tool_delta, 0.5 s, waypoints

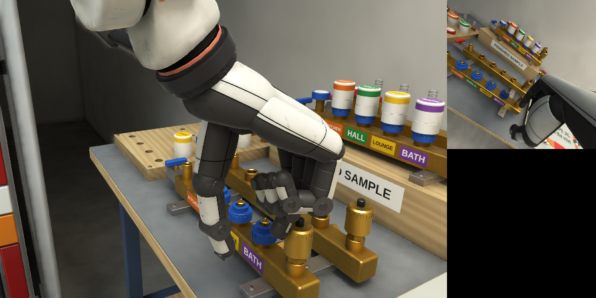R 40 227 366, 0 100 0, 87 0 50, 31, tips 21 28 176, 22 98 177, 9 62 105, -14 57 94, -30 55 85. Base. Camera 1202, 1 34 94, 100 -2 0

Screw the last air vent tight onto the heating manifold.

R498538503501500499501t500502500i500506501m500500500r500500500l500500500 B500500500
